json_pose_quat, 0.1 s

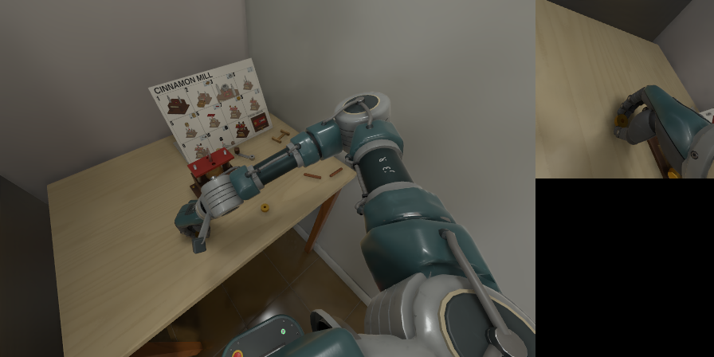R 424 57 16, 0 0 -100, 55 83 0, 22, tips 15 24 125, 24 60 126, 7 60 126, -10 41 66, -21 39 59. Base. Camera 124 -33 554, 59 -25 -77, -40 -92 0
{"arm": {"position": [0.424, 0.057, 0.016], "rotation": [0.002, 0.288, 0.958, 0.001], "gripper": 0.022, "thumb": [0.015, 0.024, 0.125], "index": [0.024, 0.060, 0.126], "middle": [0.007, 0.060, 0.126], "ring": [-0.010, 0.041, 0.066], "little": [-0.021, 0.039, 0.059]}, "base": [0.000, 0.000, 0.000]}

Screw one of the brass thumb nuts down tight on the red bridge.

{"arm": {"position": [0.425, 0.057, 0.020], "gripper": 0.005, "thumb": [0.016, 0.042, 0.120], "index": [0.023, 0.052, 0.123], "middle": [0.006, 0.055, 0.122], "ring": [-0.010, 0.041, 0.063], "little": [-0.021, 0.040, 0.056]}}
